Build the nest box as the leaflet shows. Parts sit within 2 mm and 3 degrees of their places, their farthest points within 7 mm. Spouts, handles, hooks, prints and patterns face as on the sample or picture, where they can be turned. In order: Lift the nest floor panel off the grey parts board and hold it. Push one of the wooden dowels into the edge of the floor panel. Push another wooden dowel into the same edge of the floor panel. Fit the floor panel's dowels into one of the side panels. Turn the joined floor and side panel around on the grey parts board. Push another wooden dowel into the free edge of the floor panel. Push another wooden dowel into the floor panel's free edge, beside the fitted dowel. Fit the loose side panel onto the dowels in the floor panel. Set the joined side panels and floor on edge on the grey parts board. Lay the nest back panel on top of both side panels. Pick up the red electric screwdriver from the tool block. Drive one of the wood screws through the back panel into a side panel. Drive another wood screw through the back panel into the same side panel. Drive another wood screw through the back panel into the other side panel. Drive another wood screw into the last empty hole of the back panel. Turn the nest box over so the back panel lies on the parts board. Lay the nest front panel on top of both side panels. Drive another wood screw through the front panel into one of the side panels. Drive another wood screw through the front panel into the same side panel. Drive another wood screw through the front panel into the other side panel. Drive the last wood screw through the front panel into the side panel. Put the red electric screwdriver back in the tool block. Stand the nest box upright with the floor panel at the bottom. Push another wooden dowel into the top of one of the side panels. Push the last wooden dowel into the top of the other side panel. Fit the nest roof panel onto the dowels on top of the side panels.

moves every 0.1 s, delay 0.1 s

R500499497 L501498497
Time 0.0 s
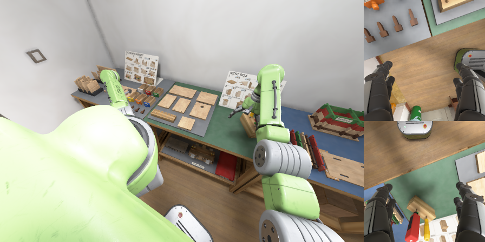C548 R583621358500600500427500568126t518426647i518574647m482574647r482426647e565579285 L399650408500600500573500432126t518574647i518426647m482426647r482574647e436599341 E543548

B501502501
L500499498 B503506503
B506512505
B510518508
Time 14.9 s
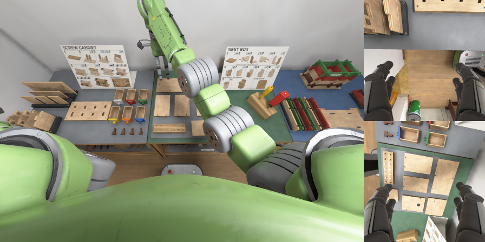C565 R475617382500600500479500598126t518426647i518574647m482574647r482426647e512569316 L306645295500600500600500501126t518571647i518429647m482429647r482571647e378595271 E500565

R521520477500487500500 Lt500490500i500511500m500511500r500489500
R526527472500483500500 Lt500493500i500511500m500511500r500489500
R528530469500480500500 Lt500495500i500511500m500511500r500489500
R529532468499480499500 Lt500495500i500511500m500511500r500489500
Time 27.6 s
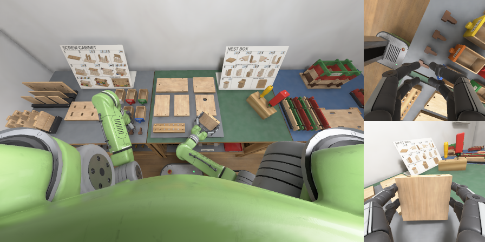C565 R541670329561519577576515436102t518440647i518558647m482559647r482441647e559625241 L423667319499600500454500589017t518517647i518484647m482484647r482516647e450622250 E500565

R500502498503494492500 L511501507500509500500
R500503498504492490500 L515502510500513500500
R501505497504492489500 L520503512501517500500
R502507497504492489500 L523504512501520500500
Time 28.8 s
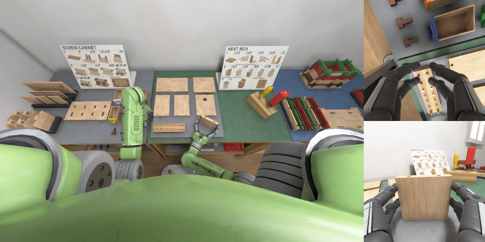C565 R541677329550499587587501450102t518440647i518558647m482559647r482441647e560629241 L448671328499600500531500595017t518517647i518484647m482484647r482516647e451622253 E500565

L521504491500521499500
L520504489501521499500
L520503486500520500500
L520503485500520500500
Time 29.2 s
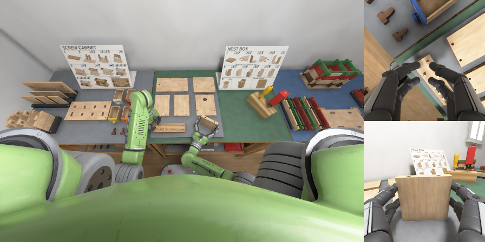C565 R541677329550499587587501450102t518440647i518558647m482559647r482441647e560629241 L458673325500600500559500581017t518517647i518484647m482484647r482516647e451622249 E500565

L518505485500518499500
L515507486500516499500
L511508489500512500500
L507509492500507500500
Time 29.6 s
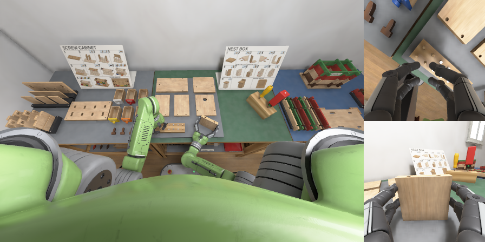C565 R541677329550499587587501450102t518440647i518558647m482559647r482441647e560629241 L465675319500600500578500562017t518517647i518484647m482484647r482516647e450622244 E500565

L504508496500503499500
L501505498500501499500
L500502499
hold
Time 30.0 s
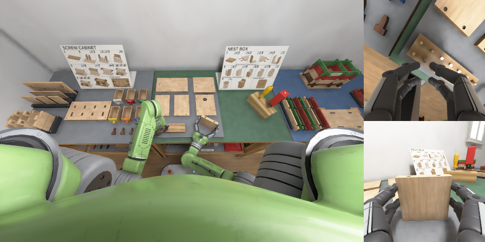C565 R541677329550499587587501450102t518440647i518558647m482559647r482441647e560629241 L467678317500600500581500559017t518517647i518484647m482484647r482516647e450623243 E500565

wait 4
L499500500
hold
L499500500
Ri500432482r500571481
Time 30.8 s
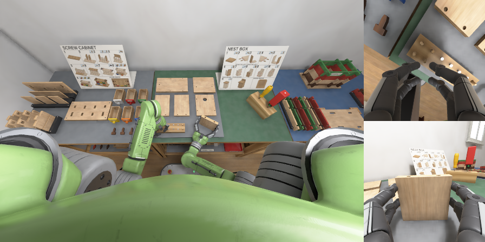C565 R541677329550499587587501450102t518440647i518558647m482559647r482441647e560629241 L466679317501600500581499559017t518517647i518484647m482484647r482516647e450623243 E500565

hold
hold
L500502499
L500505500
L500507500
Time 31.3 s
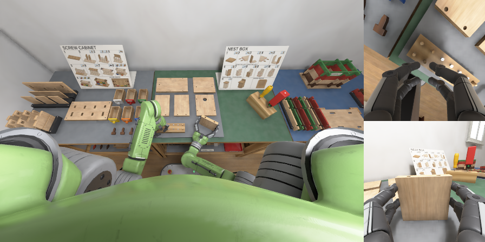C565 R541677329550499587587501450102t518441647i518559647m482559647r482441647e560629241 L466679318500600500581499559017t518517647i518484647m482484647r482516647e450623243 E500565

L500508500500501501500
L500508499
L500506499500500500500
L499504499
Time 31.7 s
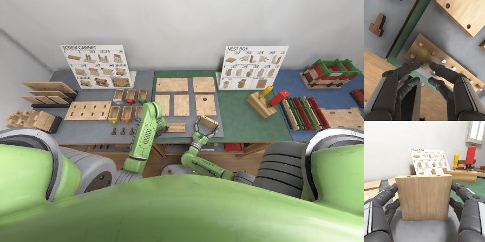C565 R541677329550499587587501450102t518441647i518559647m482559647r482441647e560629241 L466683318500600500581500558017t518517647i518484647m482484647r482516647e450625243 E500565

L499502500
L500501500
hold
hold
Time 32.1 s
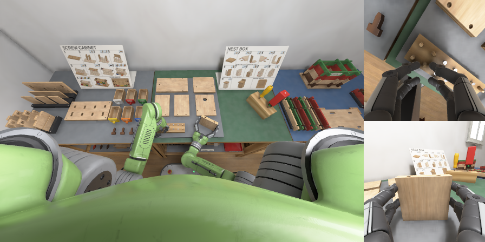C565 R541677329550499587587501450102t518441647i518559647m482559647r482441647e560629241 L466684318500600500581500558017t518517647i518484647m482484647r482516647e450625243 E500565

hold
Lt500495500i500505500m500505500r500495500
hold
Lt500495500i500505500m500505500r500495500
Lt500495500i500505500m500505500r500495500
Lt500495500i500505500m500505500r500495500
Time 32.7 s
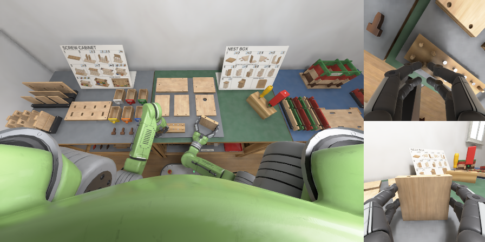C565 R541677329550499587587501450102t518441647i518559647m482559647r482441647e560629241 L466684318500600500581500558008t518512647i518488647m482488647r482512647e450625243 E500565

Lt500497500i500503500m500505500r500495500
Lt500501500i500500499m500505500r500495500
Lt500496498i500506497m500503498r500497498
Lt500492497i500511496m500507496r500493496
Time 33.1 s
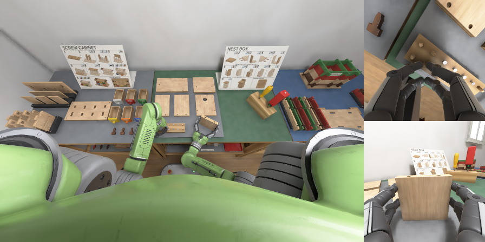C565 R541677329550499587587501450102t518441647i518559647m482559647r482441647e560629241 L466684318500600500581500558005t518510647i518489647m482493647r482507647e450625243 E500565

Lt500491496i500512495m500509495r500491495
Lm500508496r500492496
hold
hold
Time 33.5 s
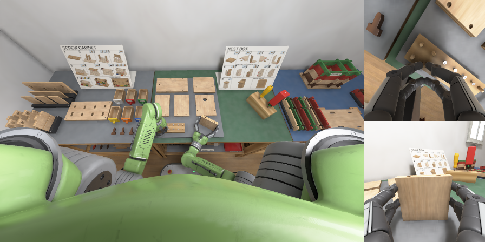C565 R541677329550499587587501450102t518441647i518559647m482559647r482441647e560629241 L466684318500600500581500558003t518509647i518490647m482494645r482506645e450625243 E500565

L500497499
L500495499
L502491500
L505487500500499500500
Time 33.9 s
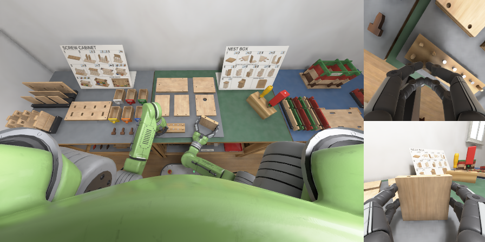C565 R541677329550499587587501450102t518441647i518559647m482559647r482441647e560629241 L466683318500600500581500558003t518509646i518490647m482494645r482506645e450625243 E500565

L512483501500498500500
L521480503500497500500
L532479505500495500500
L541479507500493500500
